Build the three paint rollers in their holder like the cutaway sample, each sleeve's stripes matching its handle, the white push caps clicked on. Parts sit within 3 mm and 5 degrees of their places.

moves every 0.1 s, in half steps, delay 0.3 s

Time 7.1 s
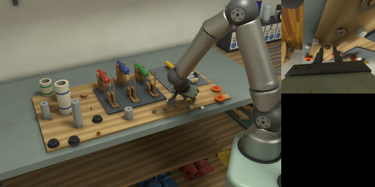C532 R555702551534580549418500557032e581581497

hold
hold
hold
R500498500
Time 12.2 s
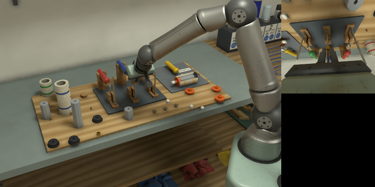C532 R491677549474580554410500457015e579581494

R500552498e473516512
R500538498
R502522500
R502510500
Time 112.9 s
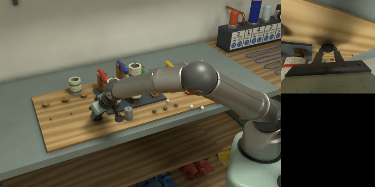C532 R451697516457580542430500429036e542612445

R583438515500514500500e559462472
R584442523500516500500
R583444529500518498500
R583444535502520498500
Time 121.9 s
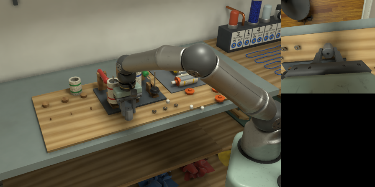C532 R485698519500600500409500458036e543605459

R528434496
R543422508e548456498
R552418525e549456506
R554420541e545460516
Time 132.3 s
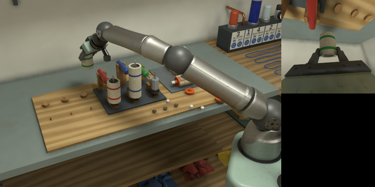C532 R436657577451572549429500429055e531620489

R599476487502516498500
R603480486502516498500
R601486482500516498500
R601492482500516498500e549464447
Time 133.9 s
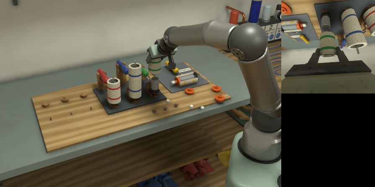C532 R513656559470572563410500457055e573586448

hold
hold
hold
R500500498500500502500
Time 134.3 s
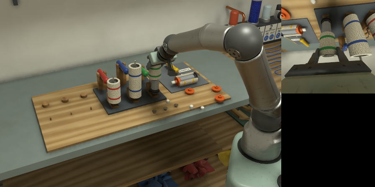C532 R513662560471572563409501458055e571586449

R502504500
R502508502500500502500
R500510502
R500510500
R500512500
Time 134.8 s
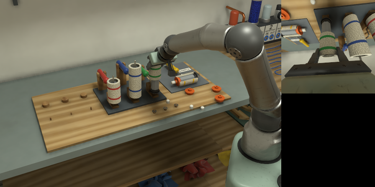C532 R513663559471572563409500458055e571586450

R500510500
R500506500
hold
hold
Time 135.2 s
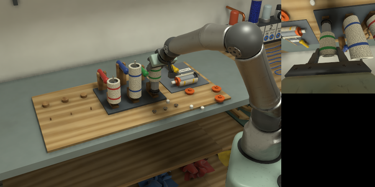C532 R513665560470572563409500458055e571586451

R500502500
R500514500
R502528500
R502540500
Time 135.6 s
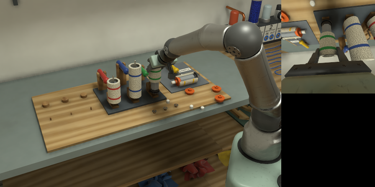C532 R513666560470572563409500458055e571586451

R502546500
R500540500
R500528500
R500520498
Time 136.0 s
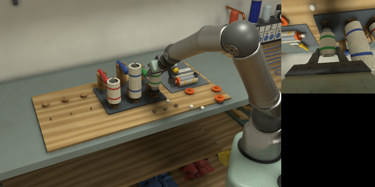C532 R513673560470572563409500458055e570586454

R500516498
R500510500
hold
hold
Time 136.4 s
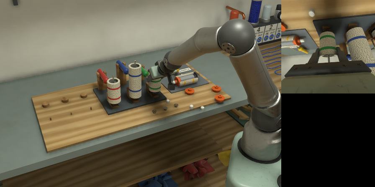C532 R513679559470572563409500458055e568586457

R500500500500500500517
hold
hold
hold
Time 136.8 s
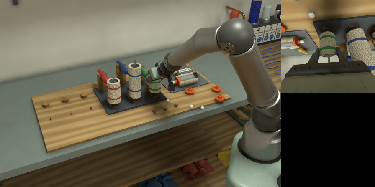C532 R513680560470572563409500458055e567586458

R500496500
R500484500
R500466500
R500440500
R502422500498500498500
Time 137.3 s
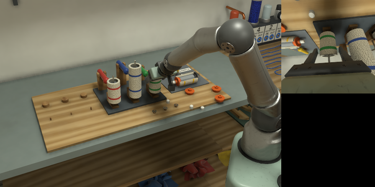C532 R513679560470572563409500458072e567586458

R517432504494500497500e521494479
R536456509487500494500e524488501
R561486516479500491500
R579508518472500486462
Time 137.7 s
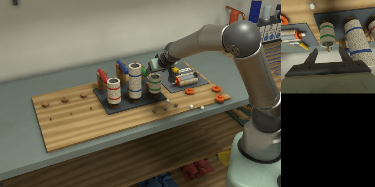C532 R513667559470572562409500457072e571585452

R581526519470500484500
R575534518468500484500
R569540515468500484500
R566544513467500482500
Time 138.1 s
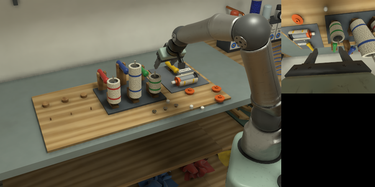C532 R526663562476583550410500457057e578581457

R562550514467500482500
R562556514468500484500e450520563
R558566514468500484500
R550572511472500486500
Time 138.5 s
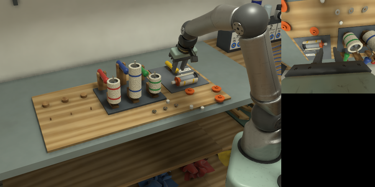C532 R541671565487595528410500457034e579579471

R534562510481500491500
R517542504489502495500
R506520501
R502506500
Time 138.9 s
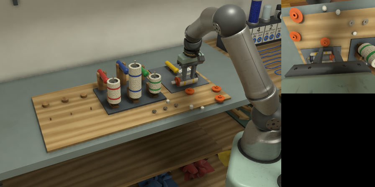C532 R554686568498600505410500457034e567585486

hold
hold
R500510500
R500520500500498498500
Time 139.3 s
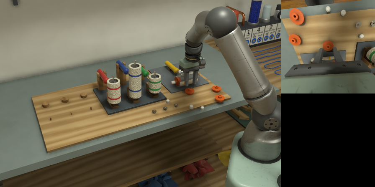C532 R556691568500600500409500458034e564587490

R500530502
R500532502
R500526500
R500518500
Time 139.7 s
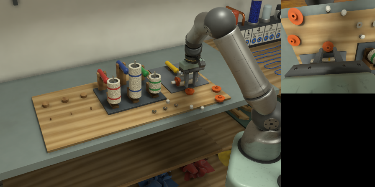C532 R556694568500600500410500457034e562588491

hold
R500502500
R500500500500500500476
hold
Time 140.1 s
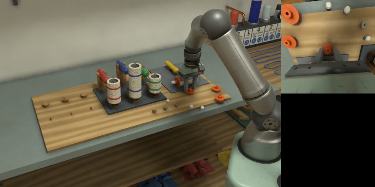C532 R556699569501600500410500457034e560590494

hold
hold
R500498500
R500486500
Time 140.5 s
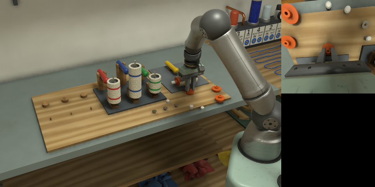C532 R556700569501600500410500457017e560590494

R498472498e508492485
R489448495e515486474
R477428493e522480467
R460418487e521480463
R445416481e517486463
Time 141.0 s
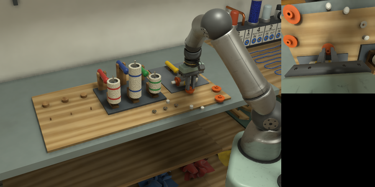C532 R556697568500600500410500457017e561589492

R435420479e512490466
R430424477500500502500e506494473
R426426476e499498478
R424428474e494504483
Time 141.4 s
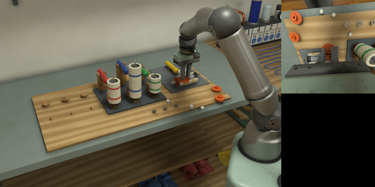C532 R548679566501600500410500457017e565585484

R422432474498500500500e488508487
R422436472e483510492
R418438473e477512495
R415440471500500502500e473516498
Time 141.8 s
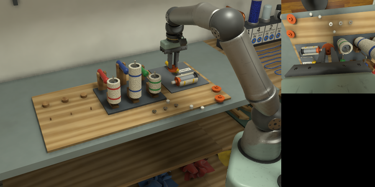C532 R531663561500600500410500457017e565585479

R415444471e468522502
R415450471
R418466473
R426480476
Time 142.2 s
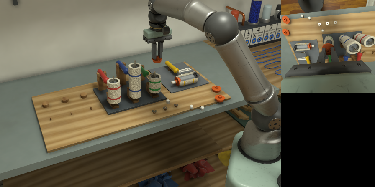C532 R513648555500600500410500457017e561588478

R449502483
R475518491498500502500
R490514497
hold
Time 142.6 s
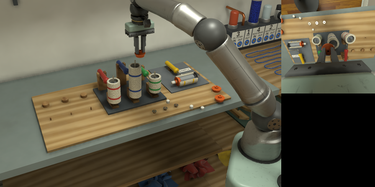C532 R496640549500600500410500457017e553594480

R500500500
hold
hold
R500504500
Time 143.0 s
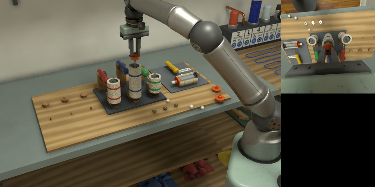C532 R492643548499600499410498457017e551595480

R500508500
R500510500
R500510500
R500510500
R500510500
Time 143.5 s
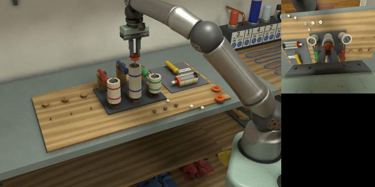C532 R492643548499600499410498457017e551595480

hold
hold
R498518500
R496530499
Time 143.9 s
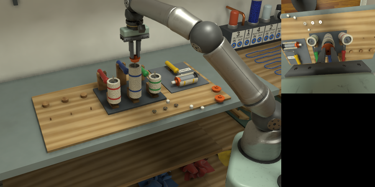C532 R492645548499600499410498457017e551595480

R496538499
R496542499e488510489
R498540500
R498536500
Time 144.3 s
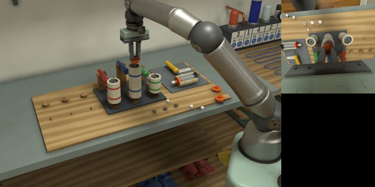C532 R492647548498600499410498457017e551595479

R498534500
R498532500
hold
hold
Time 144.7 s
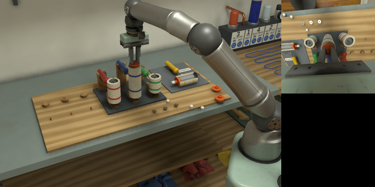C532 R492652548498600499410498457017e549596478

R498518498
hold
hold
R496510499
R496502499
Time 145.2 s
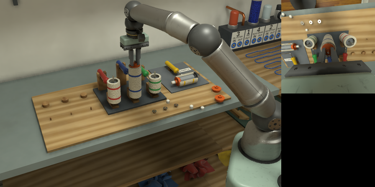C532 R492654548498600500410498457017e549597478

R496500499
R498500500500500500517
R500500500500500500500
hold
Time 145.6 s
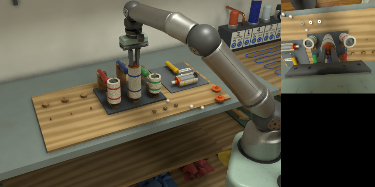C532 R491654548499600499410499457017e549597478

hold
R500498500
R500484500
R502466500
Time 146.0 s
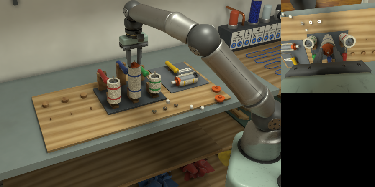C532 R491654548499600499410499457034e549597478

R510456503
R525458509
R555476517
R584496525e541468488
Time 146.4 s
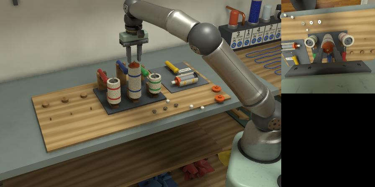C532 R491649547499600499410499457034e550596478

R598512527
R601524529
R601532529
R601534529
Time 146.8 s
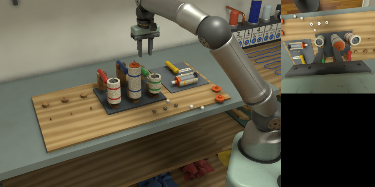C532 R505645551499600499410498457034e556591478

R600538527e541480503
R600540527502500498500
R597542527
R597542529
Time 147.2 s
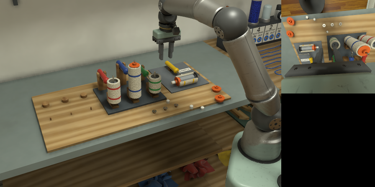C532 R528652557498600499410498457034e568584477

R597546529
R595548528
R592550526e507498523
R592552526
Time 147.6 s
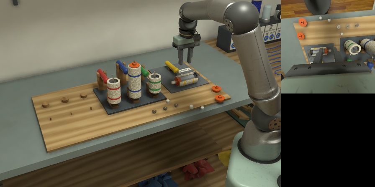C532 R550662563499600500410499457034e576580480

R590556526
R588560525
R582566523
R571566521
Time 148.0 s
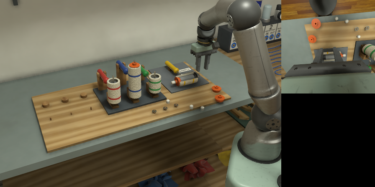C532 R570673569499600500410499457034e579579485

R548556514
R525540507
R508520503
hold
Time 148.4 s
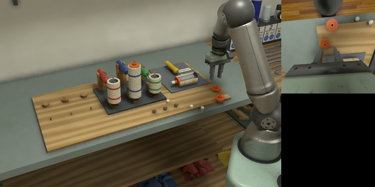C532 R587687573499600500410499457034e578581495

hold
hold
R500500500
R500506500500500498500
R500516500
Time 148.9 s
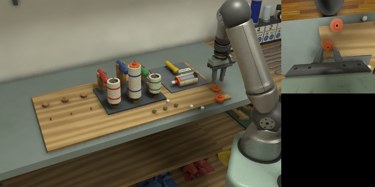C532 R589691574499600500410499457034e576583499

R500526500
R500532500500502500500
R500530500
R498522500e485510510
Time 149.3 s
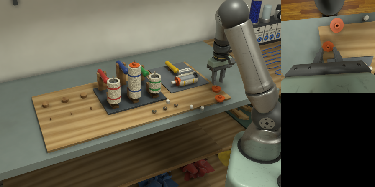C532 R589694574500600500410500457034e575584500

R500512500
R500506500
hold
hold
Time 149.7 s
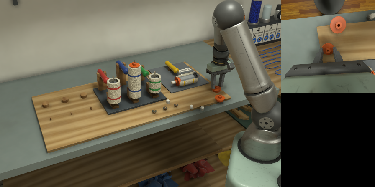C532 R589699574500600500409500458034e573586503

R500500500502500500476
hold
hold
hold
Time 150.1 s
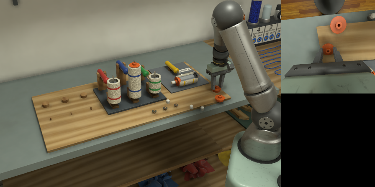C532 R589700574500600500409500458033e572586504

R500496500
R500488500
R498476500
R488460498
R473448494
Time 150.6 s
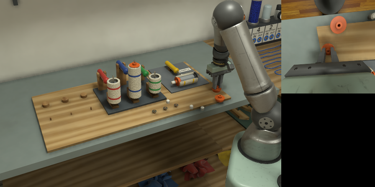C532 R589699574500600500409501458017e572586503

R452442488
R429442485e500490454
R417446481
R412450479
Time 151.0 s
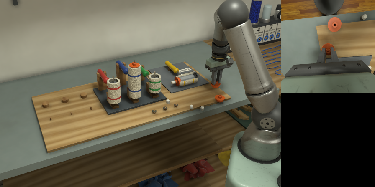C532 R586691573500600501409501458017e575583498

R412454479
R409456480
R407458480e476508475
R409460480
